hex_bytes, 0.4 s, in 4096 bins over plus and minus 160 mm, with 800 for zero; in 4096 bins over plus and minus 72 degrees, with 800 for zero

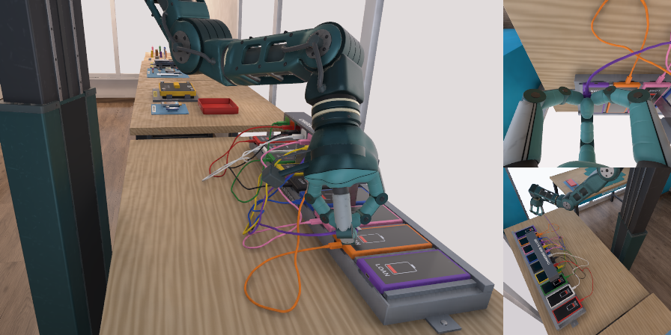R 150 269 465, 27 96 7, 26 -14 96, 6, tips 0 -15 137, 13 8 137, 3 -1 130. Base. Camera 412, 2 36 93, 100 -4 0

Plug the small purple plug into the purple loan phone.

8817B7A02800800800FF1800800800800800800800800800800800800
